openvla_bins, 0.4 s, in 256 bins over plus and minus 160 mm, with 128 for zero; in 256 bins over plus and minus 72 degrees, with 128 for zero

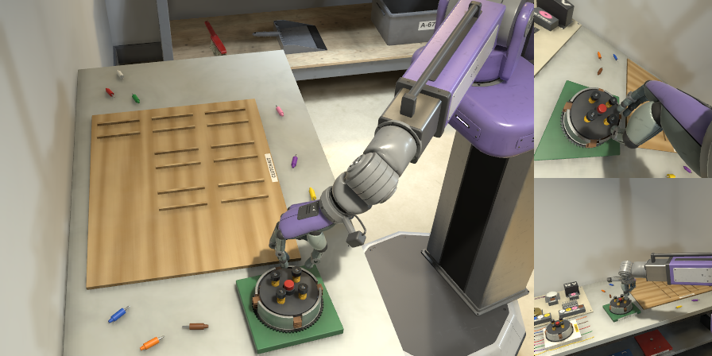R 54 148 1165, -1 74 67, -99 -11 11, 28, tips 15 26 122, 24 69 123, 6 69 123, -8 32 79, -18 32 71. Base. Camera 1847, 0 -74 -67

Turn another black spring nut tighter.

129 129 127 129 114 115 76 128 128 128 128 128 128 128 128 128 128 128 128 128 128 128 128 128 128
